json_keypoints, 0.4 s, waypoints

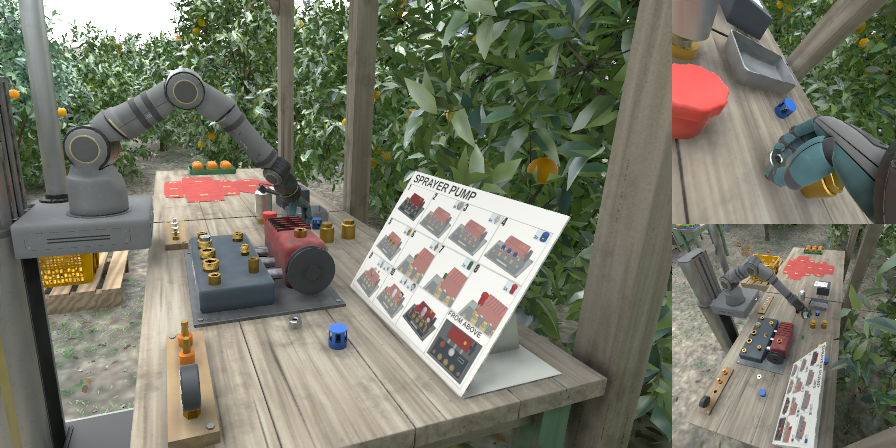R 594 54 33, 0 0 -100, 87 50 0, 20, tips 13 23 104, 20 55 105, 6 55 105. Base. Camera 227 -1216 412, 35 90 -27, 94 -35 3
{"arm": {"points": [594.7, 54.1, 153.0, 577.2, 44.2, 33.0, 611.7, 64.1, 33.0], "thumb": [12.8, 22.7, 104.3], "index": [20.1, 55.4, 105.4], "middle": [5.6, 54.8, 105.4]}, "base": [0.0, 0.0, 0.000]}

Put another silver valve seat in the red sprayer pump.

{"arm": {"points": [544.8, 69.8, 247.4, 534.0, 63.2, 127.4, 555.5, 76.4, 127.4], "thumb": [14.0, 33.5, 101.4], "index": [19.0, 49.2, 103.4], "middle": [5.6, 49.8, 103.3]}}
